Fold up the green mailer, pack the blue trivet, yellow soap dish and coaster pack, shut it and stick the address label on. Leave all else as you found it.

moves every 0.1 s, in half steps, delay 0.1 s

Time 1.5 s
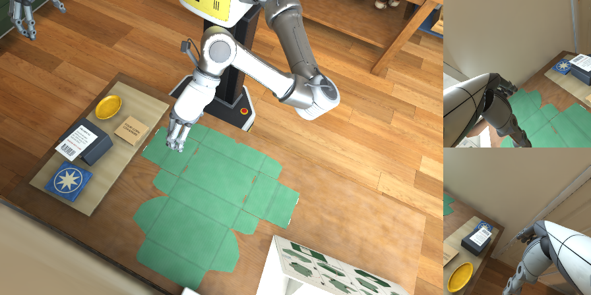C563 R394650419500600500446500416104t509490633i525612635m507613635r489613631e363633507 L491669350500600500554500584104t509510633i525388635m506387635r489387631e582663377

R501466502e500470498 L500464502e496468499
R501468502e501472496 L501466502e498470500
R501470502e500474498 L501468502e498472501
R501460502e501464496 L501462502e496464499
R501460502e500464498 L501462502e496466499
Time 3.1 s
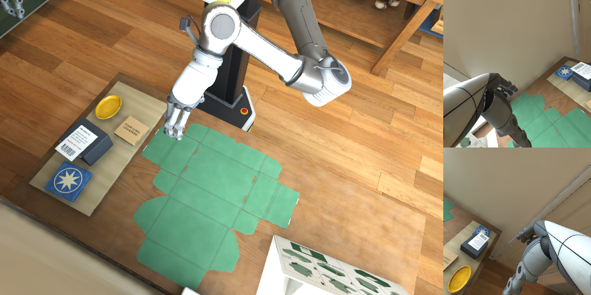C563 R394636419500600500447500415104t509490633i525612635m507613635r489613631e363618507 L491654350500600500554500584104t509510633i525388635m506387635r489387631e583648377

R509496498 B496535507
B494545509
B493553510
B493559511
B492564513
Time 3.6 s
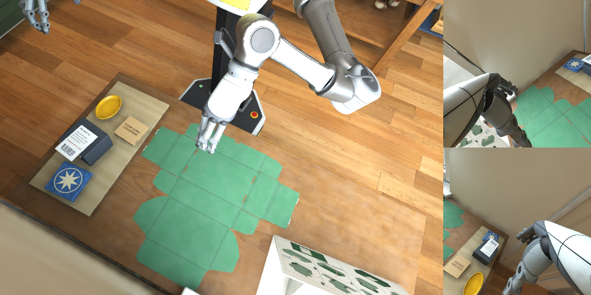C563 R414636407500600500449500414104t509490633i525612635m507613635r489613631e381618494 L514655341500600500551500586104t509510633i525388635m506387635r489387631e605648370

B491567513
B492567513
B492564513
B492561513
B493554511
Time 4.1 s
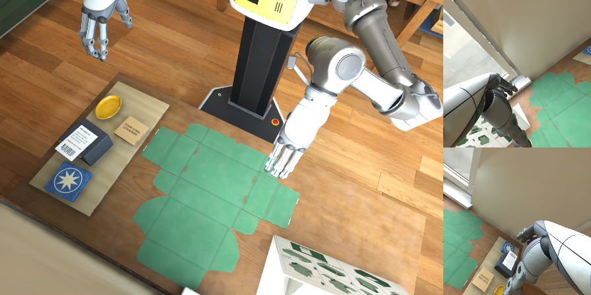C563 R455636386500600500453500412104t509490633i525612635m507613635r489613631e420618470 L558655325500600500547500588104t509510633i525388635m506387635r489387631e650648358

B495546509
B496537507
B497526505
B498514503
hold
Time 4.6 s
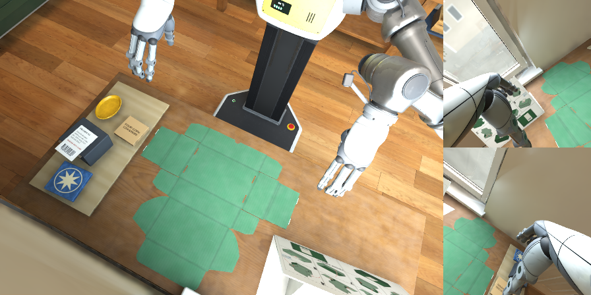C563 R477636376500600501456500410104t509490633i525612635m507613635r489613631e435618461 L581655318500600500545500590104t509510633i525388635m506387635r489387631e668648354

hold
hold
hold
hold
hold
